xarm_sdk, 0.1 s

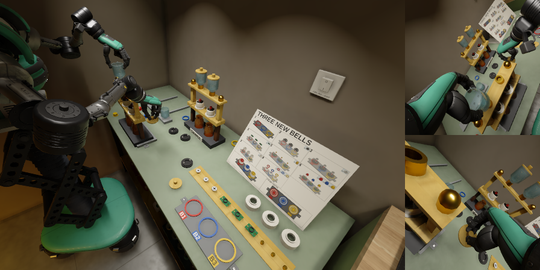R 433 -188 957, 0 0 -100, 97 25 0, 7, tips 14 33 124, 24 53 126, 6 56 125, -10 43 56, -22 41 51. L 388 50 1134, -1 2 -100, -87 49 2, 49, tips 15 -12 125, 24 -76 125, 6 -76 125, -11 -43 56, -22 -42 50. Base. Camera 173 -912 1443, 48 61 -62, 80 -59 4
right.set_servo_cartesian([432.8, -187.9, 957.3, -179.9, -0.1, 104.6])
right.set_gripper_position(63)
right.move_thumb(14.4, 32.7, 124.4)
right.move_index(24.0, 53.3, 125.7)
right.move_middle(5.8, 56.4, 125.4)
right.move_ring(-10.5, 42.7, 56.0)
right.move_little(-21.8, 41.5, 51.1)
left.set_servo_cartesian([388.2, 50.5, 1134.4, 178.8, 0.7, -119.6])
left.set_gripper_position(436)
left.move_thumb(15.0, -11.6, 124.6)
left.move_index(23.6, -75.6, 125.2)
left.move_middle(5.9, -76.0, 125.4)
left.move_ring(-10.5, -42.6, 55.7)
left.move_little(-22.0, -41.8, 50.4)
base.move(0.0, 0.0, 0.0)

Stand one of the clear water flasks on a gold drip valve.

right.set_gripper_position(0)
right.move_thumb(16.1, 41.5, 122.2)
right.move_index(22.2, 48.5, 123.7)
right.move_middle(5.7, 52.9, 123.9)
right.move_ring(-10.7, 43.0, 55.8)
right.move_little(-21.1, 40.7, 51.9)
left.set_servo_cartesian([388.4, 50.4, 1132.1, 178.8, 0.7, -119.6])
left.set_gripper_position(303)
left.move_thumb(16.1, -22.9, 123.7)
left.move_index(22.9, -69.2, 124.2)
left.move_middle(5.9, -69.6, 124.1)
left.move_ring(-10.8, -42.8, 55.5)
left.move_little(-21.3, -41.0, 51.2)
base.move(0.0, 0.1, 0.0)
